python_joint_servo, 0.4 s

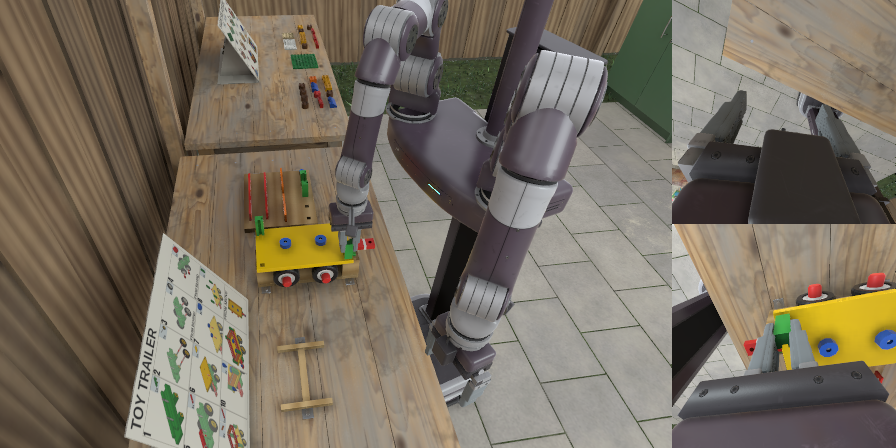R joints -37 15 63 82 0 19 142, 323 9 915, 0 0 -100, 97 -26 0, 19. L joints 41 35 7 120 0 17 -40, 319 412 981, 0 0 -100, 1 -100 0, 94. Torso joints 808. Base. Camera 673 668 1693, -31 -65 -69, -91 41 3
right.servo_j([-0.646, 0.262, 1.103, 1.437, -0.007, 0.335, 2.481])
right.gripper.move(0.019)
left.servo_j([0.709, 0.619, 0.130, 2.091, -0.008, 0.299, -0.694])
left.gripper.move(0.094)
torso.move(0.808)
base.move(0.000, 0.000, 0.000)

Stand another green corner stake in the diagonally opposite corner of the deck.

right.servo_j([-0.641, 0.266, 1.108, 1.436, 0.015, 0.325, 2.455])
right.gripper.move(0.040)
